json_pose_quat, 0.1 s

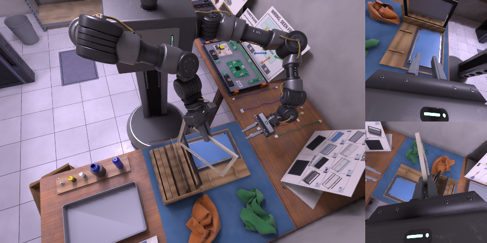R 559 128 336, 66 28 -69, 58 -78 24, 9. L 512 385 146, 12 -84 -53, -99 -14 0, 28. Base. Camera 798 -78 977, -44 18 -88, 23 97 8
{"right": {"position": [0.559, 0.128, 0.336], "rotation": [0.014, -0.858, -0.330, -0.392], "gripper": 0.009}, "left": {"position": [0.512, 0.385, 0.146], "rotation": [0.316, 0.662, -0.573, 0.366], "gripper": 0.028}, "base": [0.000, 0.000, 0.000]}

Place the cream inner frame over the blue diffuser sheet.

{"right": {"position": [0.553, 0.165, 0.336], "rotation": [0.016, -0.822, -0.407, -0.399], "gripper": 0.000}}
